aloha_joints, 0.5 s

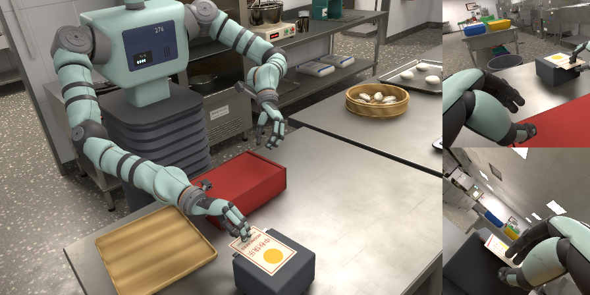R joints 48 25 -31 52 -30 -9 84, 737 -188 79, 66 20 -72, 73 7 68, 13, tips 13 25 104, 18 50 105, 3 51 105. L joints 50 39 -47 99 47 -55 92, 571 38 140, 12 -61 -78, -99 -3 -14, 26, tips 12 -20 104, 18 -59 105, 3 -58 105. Torso joints 267. Base. Camera 1164 -509 591, -72 49 -49, 61 79 -10
[0.872, 0.679, -0.817, 1.733, 0.817, -0.955, 1.613, 0.32, 0.012, -0.020, 0.104, 0.018, -0.059, 0.105, 0.003, -0.058, 0.105, 0.842, 0.436, -0.545, 0.914, -0.527, -0.158, 1.463, 0.16, 0.013, 0.025, 0.104, 0.018, 0.050, 0.105, 0.003, 0.051, 0.105, 0.267, 0.000, 0.000, 0.000]

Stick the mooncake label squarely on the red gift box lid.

[0.873, 0.679, -0.818, 1.727, 0.819, -0.951, 1.609, 0.32, 0.012, -0.020, 0.105, 0.018, -0.059, 0.105, 0.003, -0.058, 0.106, 0.863, 0.414, -0.528, 0.863, -0.550, -0.133, 1.456, 0.00, 0.013, 0.031, 0.104, 0.018, 0.046, 0.106, 0.003, 0.052, 0.105, 0.267, 0.000, 0.000, 0.000]
